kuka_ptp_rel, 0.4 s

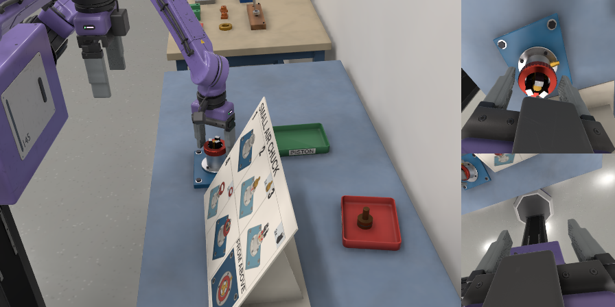R joints 153 37 72 107 101 122 -156, 343 -107 422, 0 0 -100, 0 -100 0, 94. L joints 134 24 26 109 -39 -52 125, 476 189 76, 0 0 -100, 91 -40 0, 72. Torso joints 775. Base. Camera 632 -935 835, -9 82 -57, 100 7 -5

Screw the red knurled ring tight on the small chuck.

R: PTP_REL {A1 0.04, A2 0.16, A3 -0.03, A4 0.09, A5 -0.03, A6 0.03, A7 -0.07}
L: PTP_REL {A1 -0.05, A2 -0.01, A3 0.13, A4 -0.01, A5 -0.09, A6 -0.14, A7 0.81}
